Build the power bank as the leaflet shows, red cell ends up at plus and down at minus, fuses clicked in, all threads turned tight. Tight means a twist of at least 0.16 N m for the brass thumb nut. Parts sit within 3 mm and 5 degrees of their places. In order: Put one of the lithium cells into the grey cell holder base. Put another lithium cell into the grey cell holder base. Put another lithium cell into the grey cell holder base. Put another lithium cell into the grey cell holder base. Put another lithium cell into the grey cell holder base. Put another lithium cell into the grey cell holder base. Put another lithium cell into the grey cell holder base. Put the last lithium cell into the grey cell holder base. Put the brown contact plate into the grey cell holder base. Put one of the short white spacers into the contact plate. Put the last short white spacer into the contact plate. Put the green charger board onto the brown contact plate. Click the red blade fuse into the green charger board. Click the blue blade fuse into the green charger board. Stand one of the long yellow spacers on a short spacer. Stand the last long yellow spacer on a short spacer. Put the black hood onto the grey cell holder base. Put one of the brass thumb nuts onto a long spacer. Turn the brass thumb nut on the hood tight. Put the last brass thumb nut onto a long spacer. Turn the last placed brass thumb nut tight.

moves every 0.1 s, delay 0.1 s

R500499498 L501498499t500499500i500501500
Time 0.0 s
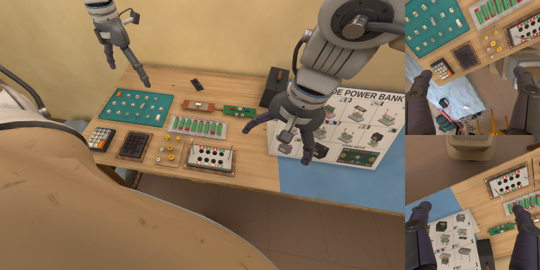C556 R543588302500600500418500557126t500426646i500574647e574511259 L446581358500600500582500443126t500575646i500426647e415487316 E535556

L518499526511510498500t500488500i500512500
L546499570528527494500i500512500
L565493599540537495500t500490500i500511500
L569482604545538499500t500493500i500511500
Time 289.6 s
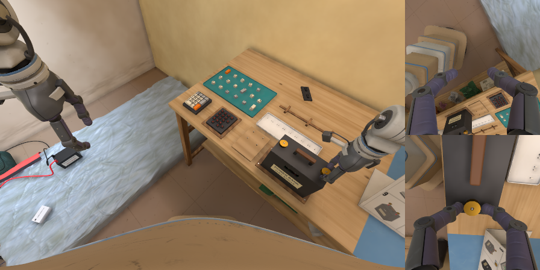C557 R595625296500600500567500574026t500479646i500521647e633529270 L436581302500600500474500597047t500532646i500468647e390494276 E500557

R499499499500510500500t500499500i500495500
R499499499500517500500t500505498i500494498
R500499499500532500500t500510496i500488495
R500499498500548500500t500513495i500483493
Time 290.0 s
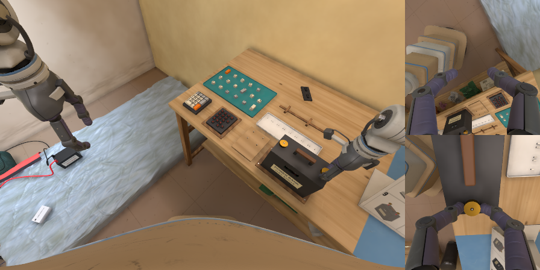C557 R595625296500600500581500559021t500480646i500518647e633529270 L436581302500600500474500597047t500532646i500468647e390494276 E500557

R499498499501555500500
R499498499500556500500t500512496e500499501
R499498499500557500500
R499498499500557500500
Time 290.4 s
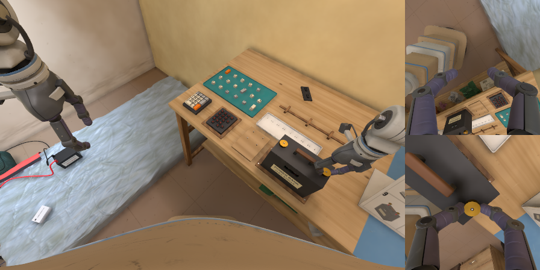C557 R595625296499600500599501485020t500481646i500517646e634531270 L436581302500600500474500597047t500532646i500468647e390494276 E500557

R499498499500556500500
R500498499500558500500e499500501
R499498499500557500500
R499498499500557500500
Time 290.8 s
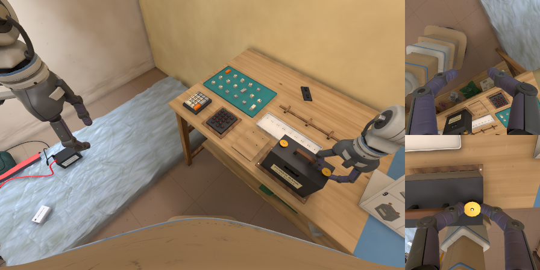C557 R595625295500600500555500417020t500481646i500518646e634531269 L436581302500600500474500597047t500532646i500468647e390494276 E500557

R499498499500556500500
R499498499500557500500e500499501
R499498499500557500500
R499498499500556500500
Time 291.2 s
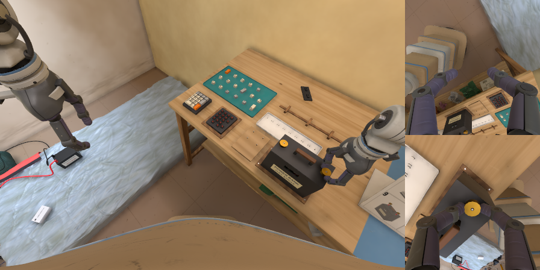C557 R595625295499600500477500403020t500481646i500518646e634531269 L436581302500600500474500597047t500532646i500468647e390494276 E500557

R499498499500557500500
R500498499500557500500e498498502
R500498499500557500500
R499498499500556500500
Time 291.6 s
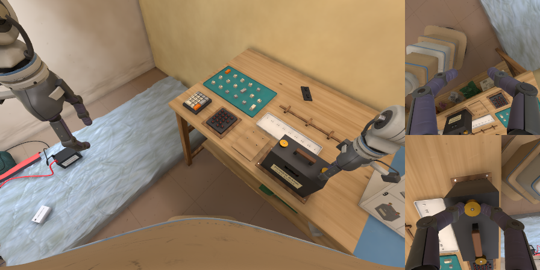C557 R595625296500600500413500450020t500482646i500518646e634532269 L436581302500600500474500597047t500532646i500468647e390494276 E500557

R499499499500558500500
R499498499500554500500
R499498499500534500500
R499498499500513500500
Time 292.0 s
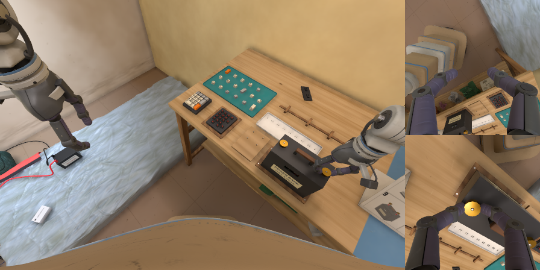C557 R595625296500600500403500525020t500481646i500518646e634532269 L436580302500600500474500597047t500532646i500468647e390494276 E500557

hold
hold
Rt500509497i500487495
R499497499500496500500t500503499i500495499
R499496499500476500500t500499500i500501500e500495501
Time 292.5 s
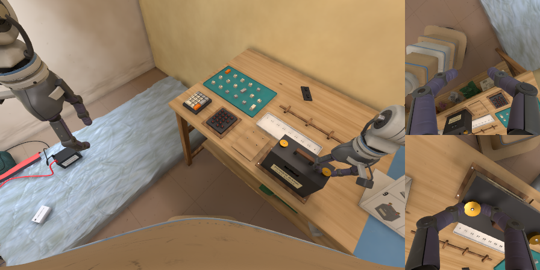C557 R595625296500600500405500530020t500481646i500518646e634533269 L436580302500600500474500597047t500532646i500468647e390494276 E500557

R499495498500455500500t500497500i500503500e498494502
R499494498500444500500t500497500i500504500
R500494498500441500500
R500496499500441500500
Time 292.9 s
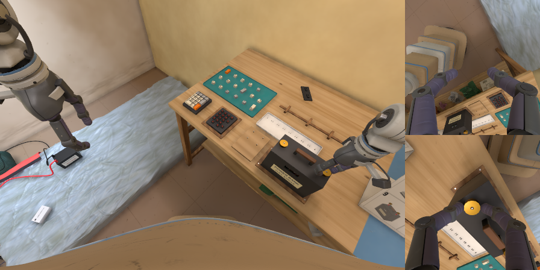C557 R595624295500600500403500477027t500478646i500521647e634531269 L436580302500600500474500597047t500532646i500468647e390494276 E500557

R500497499500440499500t500499500
R500498499501442499500e497497503
R499499499500440500500i500501500
R499499499500441500500
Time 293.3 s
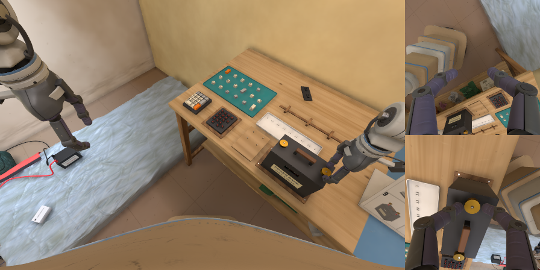C557 R595623295500600500454500411029t500477646i500523647e634531269 L436581302500600500474500597047t500532646i500468647e390494276 E500557

R500499498500441500500
R500498498500440500500e499497501
R500498499500441500500
R499498500500442500500
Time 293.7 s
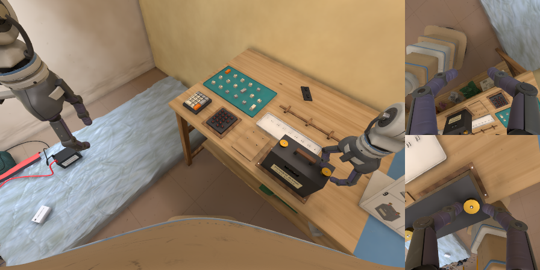C557 R595623295500600500537500407030t500476646i500523647e634530269 L436580302500600500474500597047t500532646i500468647e390494276 E500557

R500499499500440500500
R500499499501441500500e499496501
R500499499501440500500
R499500499500441500500
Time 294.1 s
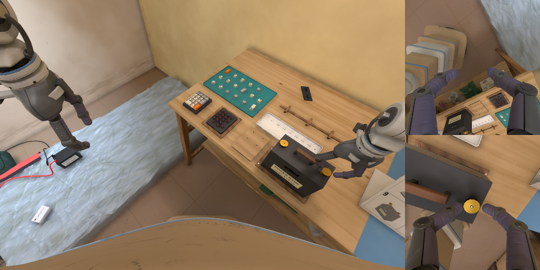C557 R595623295500600500594500467030t500476646i500524647e634529269 L436581302500600500474500597047t500532646i500468647e390494276 E500557

R499503499500442499500
R499503499500440500500
R499503499500444500500
R500501499500465500500
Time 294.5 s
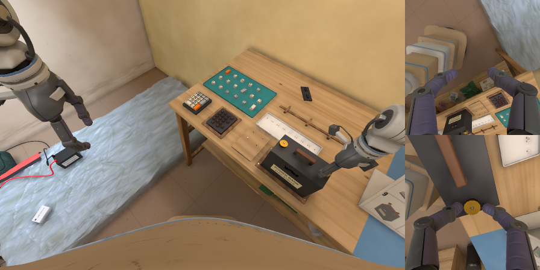C557 R595625295500600500587500550030t500476646i500524647e634530270 L436581302500600500474500597047t500532646i500468647e390494276 E500557

hold
hold
hold
R499499499500502500500t500505500i500494500
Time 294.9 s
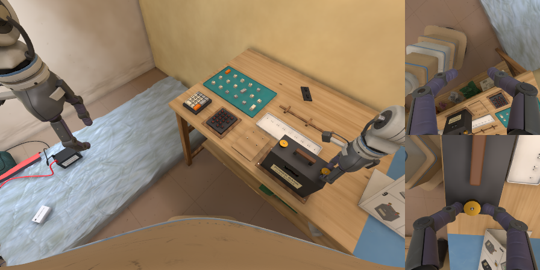C557 R595626296500600500567500574030t500476646i500524647e634531270 L436581302500600500474500597047t500532646i500468647e390494276 E500557

R499499499500505500500
R499499499500510500500t500505500i500494500
R499498499500517500500t500502499i500498499e497497503
R500498499500532500500t500506498i500491497
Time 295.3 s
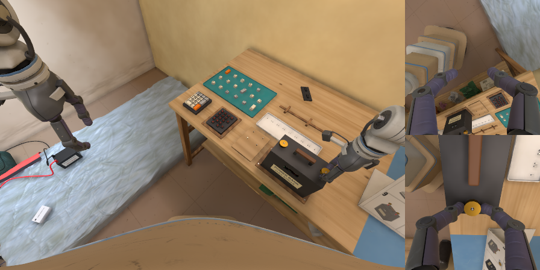C557 R595626296500600500573500569024t500480647i500520647e634531270 L436581302500600500474500597047t500532646i500468647e390494276 E500557

R500498499501547500500t500510496i500485494
R499499499501555500500t500512495i500482493
R499499499500558500500
R499498499500556500500t500512496e498498503
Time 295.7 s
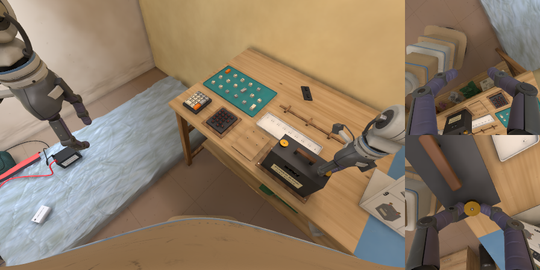C557 R595625296500600500599500515020t500481646i500518646e634530269 L436580302500600500474500597047t500532646i500468647e390494276 E500557

R499498499500558500500
R500498499500556500500
R500498499500557500500
R499498499500557500500
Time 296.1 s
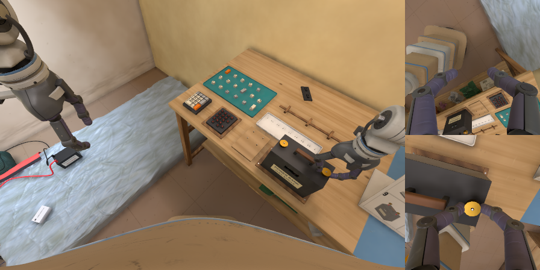C557 R595625295500600500579500438019t500481646i500518646e634531270 L436581302500600500474500597047t500532646i500468647e390494276 E500557

R499498499500557500500e500499501
R500498499500557500500
R499498499500556500500
R499498499500557500500
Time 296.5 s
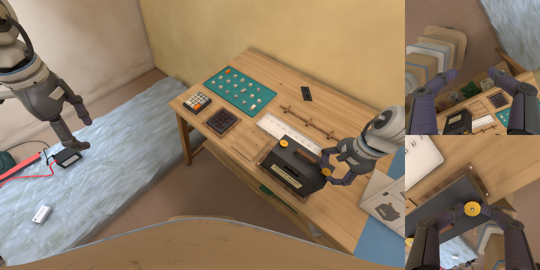C557 R595625295500600500508500400019t500481646i500518646e634531269 L436581302500600500474500597047t500532646i500468647e390494276 E500557

R500498499500557500500e499500501
R500498499500556500500
R499498499500557500500
R499498499500556500500e500499501
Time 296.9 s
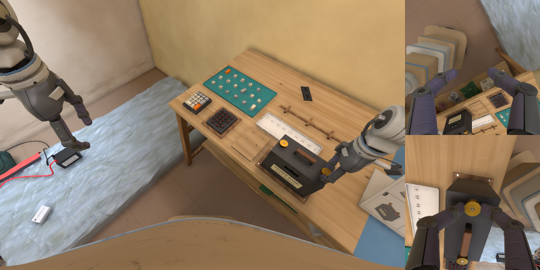C557 R595625296500600500432500427019t500482646i500518646e634532269 L436581302500600500474500597047t500532646i500468647e390494276 E500557

R499498499500557500500
R499498499500557500500
R499498499500553500500
R499498499500535500500
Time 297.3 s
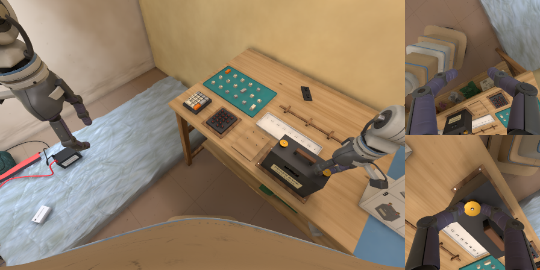C557 R595625296500600500400500499019t500481646i500518646e634532269 L436580302500600500474500597047t500532646i500468647e390494276 E500557

hold
hold
hold
Rt500506498i500491497
R499497499500496500500t500501500i500499500
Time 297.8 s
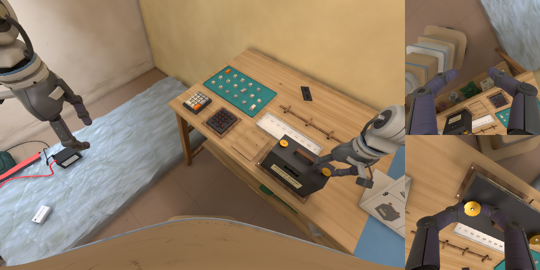C557 R595625296500600500405500530019t500481646i500518646e634533269 L436580302500600500474500597047t500532646i500468647e390494276 E500557

R499496498500476500500t500498500i500502500e498495502
R499495498500455500500t500496500i500504500
R499494498500443500500
R499494498500441500500
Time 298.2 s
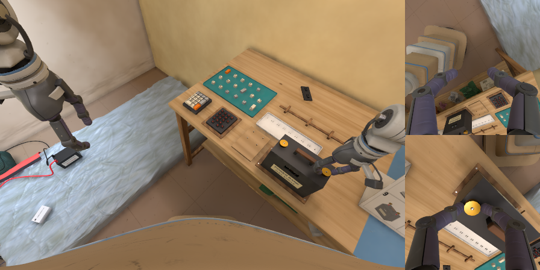C557 R595625295500600500400500498026t500478646i500521647e634532269 L436580302500600500474500597047t500532646i500468647e390494276 E500557

R500496499500442499500i500502500
R500498499500440499500e500497502
R500499499500440500500
R500498498500442500500
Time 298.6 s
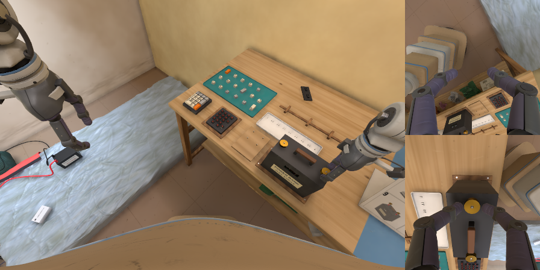C557 R595623295500600500437500423030t500477646i500523647e634531269 L436580302500600500474500597047t500532646i500468647e390494276 E500557

R500498499500441500500e498497502
R499499499500441500500t500499500
R499499499501441500500
R499498499501440500500
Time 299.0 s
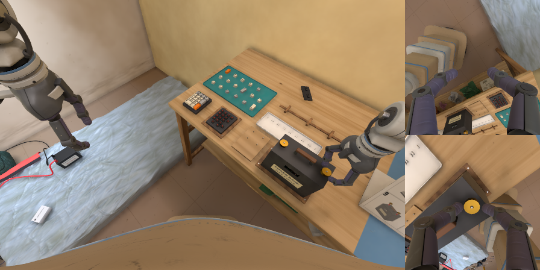C557 R595623295500600500516500401030t500476646i500523647e634530269 L436580302500600500474500597047t500532646i500468647e390494276 E500557

R500498499500441500500e500497501
R500499499500442500500
R500499500500442500500
R500499499500442499500
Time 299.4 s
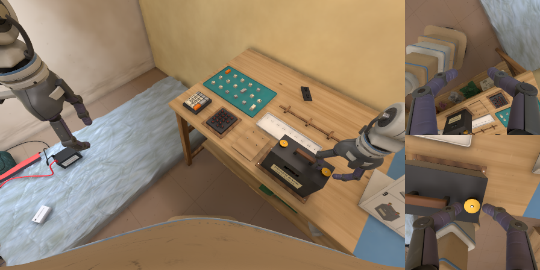C557 R595624295499600500585500448031t500476646i500523647e634530269 L436581302500600500474500597047t500532646i500468647e390494276 E500557

R499500499500441499500e499499503
R499502499500440500500
R499503499500440500500e498500503
R500503499500445500500
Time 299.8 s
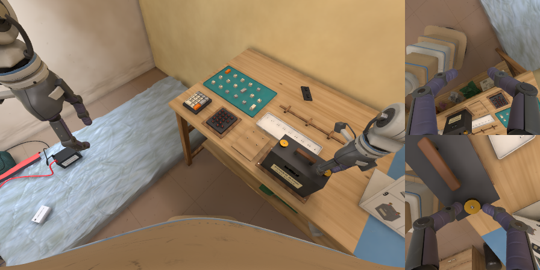C557 R595624295500600500596500529031t500476646i500523647e634530270 L436580302500600500474500597047t500532646i500468647e390494276 E500557

R499501499500465500500
R499500499500486500500
hold
hold
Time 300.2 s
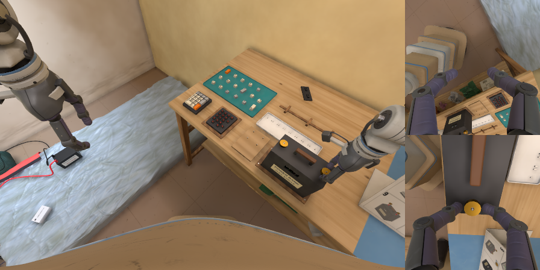C557 R595625296500600500567500574031t500476646i500523647e634530270 L436580302500600500474500597047t500532646i500468647e390494276 E500557

R500498499500503500500t500506500i500495500
R500498499500505500500
R500499499500510500500t500506500i500495500
R500499499500517500500t500502499i500499499
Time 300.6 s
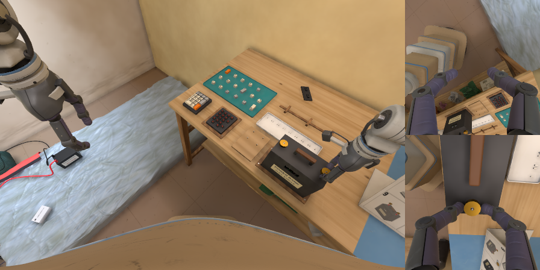C557 R595625296500600500570500572025t500479647i500520647e634530270 L436580302500600500474500597047t500532646i500468647e390494276 E500557

R500499499501532500500t500506498i500492498e499498501
R499499499501547500500t500510496i500486495
R499498499500555500500t500513495i500482493
R499498499500557500500
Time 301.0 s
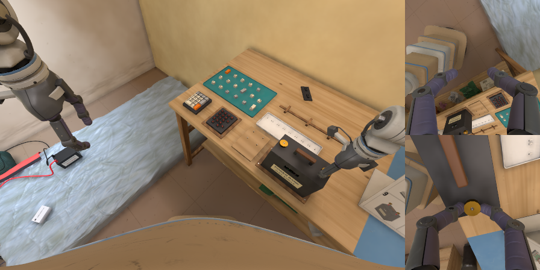C557 R595625296500600500594500535021t500481646i500518646e634530270 L436581302500600500474500597047t500532646i500468647e390494276 E500557

R499498499500557500500t500513495
R499498499501558500500e499499501
R500498499501557500500
R500498499500557500500
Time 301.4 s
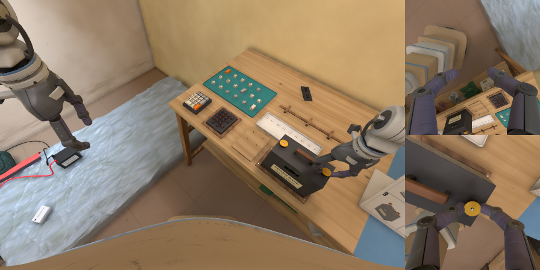C557 R595625295500600500589500455019t500481646i500518646e634531270 L436580302500600500474500597047t500532646i500468647e390494276 E500557

R499498499500557500500
R499498499500557500500
R500498499500557500500e500498501
R500498499500557500500
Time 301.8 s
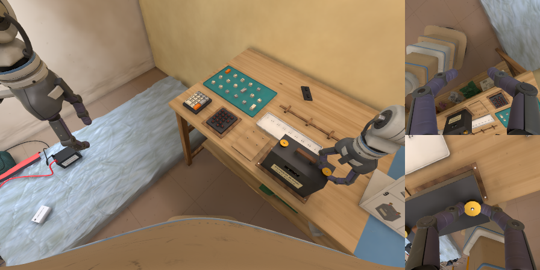C557 R595625295500600500528500404019t500482646i500518646e634532269 L436580302500600500474500597047t500532646i500468647e390494276 E500557

R499498499500557500500
R499498499500558500500
R499498498500557500500
R499498498500557500500e499500501
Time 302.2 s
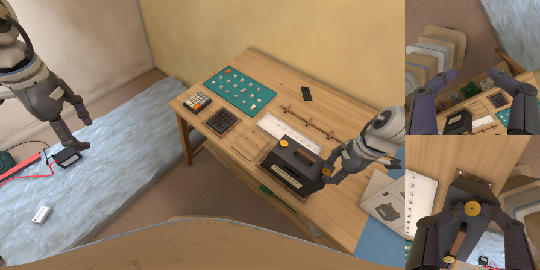C557 R595626296500600500449500414019t500482646i500518646e634532269 L436581302500600500474500597047t500532646i500468647e390494276 E500557

R499498499501556500500
R499498499501556500500
R499498499500557500500e499498502
R499498499500552500500
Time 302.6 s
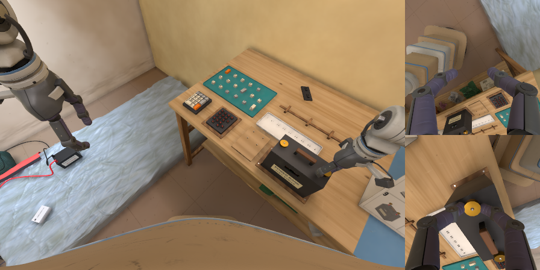C557 R595625296500600500402500480019t500481646i500518646e634533269 L436580302500600500474500597047t500532646i500468647e390494276 E500557

R499498499500533500500
R499498499500514500500
hold
hold
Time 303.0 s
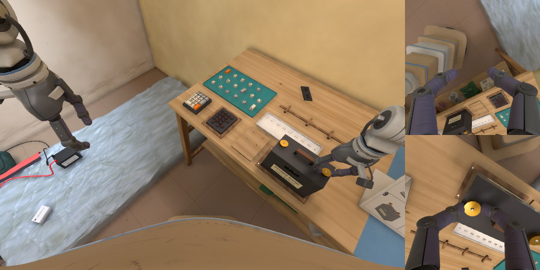C557 R595625296500600500405500530019t500482646i500518646e634532269 L436580302500600500474500597047t500532646i500468647e390494276 E500557

R499497499t500509497i500487496
R499496499500496500500t500503499i500496499
R499495499500476500500t500499500i500501500
R499494499500455500500t500497500i500503500
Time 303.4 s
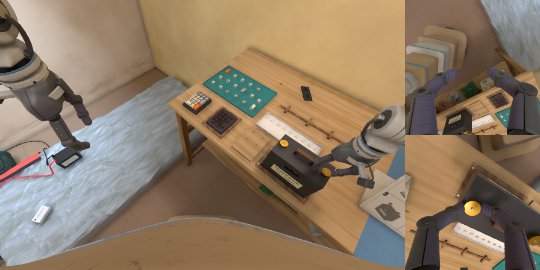C557 R595625296500600500403500524021t500480646i500519647e634532269 L436580302500600500474500597047t500532646i500468647e390494276 E500557

R499494498500444500500t500497500i500503500
R499494498500441500500e499494501
R499496498500441500500i500502500
R500497499500441500500t500499500
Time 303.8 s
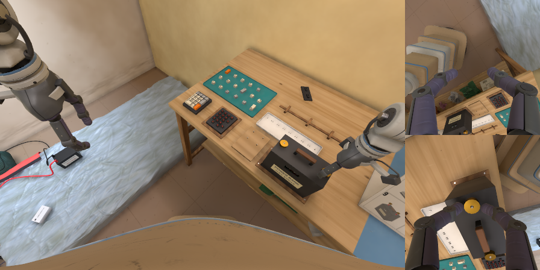C557 R595623296500600500415500447028t500477646i500522647e634532269 L436581302500600500474500597047t500532646i500468647e390494276 E500557

R500499499500441499500
R500499499500440499500i500501500
R499499499500440500500
R499498499500441500500e500497501
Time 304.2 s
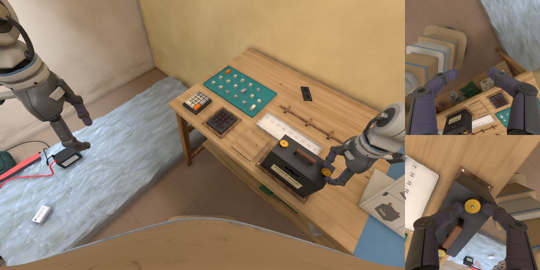C557 R595624295500600500485500401030t500476646i500523647e634531269 L436581302500600500474500597047t500532646i500468647e390494276 E500557

R500498499501442500500
R500498499500440500500
R500499499500440500500e499498501
R500499499500441500500
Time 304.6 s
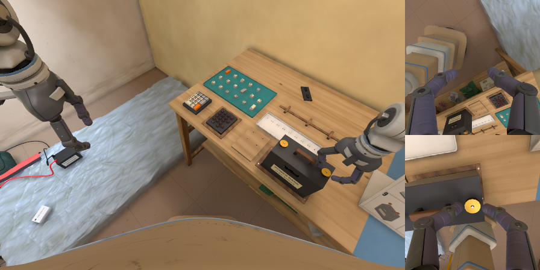C557 R595623296500600500564500423030t500476646i500523647e634531269 L436581302500600500474500597047t500532646i500468647e390494276 E500557

R499498499500441500500
R499498499500440500500
R499501499500440500500e497498504
R500503499500441500500
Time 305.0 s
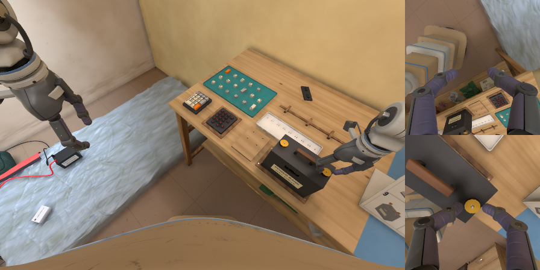C557 R595623295500600500600500498030t500476646i500523647e634530269 L436580302500600500474500597047t500532646i500468647e390494276 E500557

R500503500501441500500
R499503499501446500500
R499501499500465500500
hold
